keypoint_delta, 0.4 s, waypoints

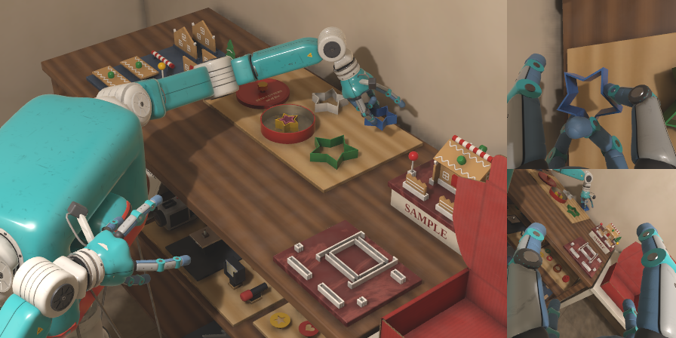R -192 881 1024, 58 28 76, 78 5 -62, 126, tips 0 -73 123, 72 0 123, 0 72 123, -72 0 123. L 267 1127 1771, 51 85 -14, -25 0 -97, 40, tips 0 27 124, 73 0 123, 0 -26 124, 17 0 79. Camera 1204, -2 59 81, 100 3 0

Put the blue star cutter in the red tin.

R499500500 L382497490528499573477499545t500491497m500512496r500500500
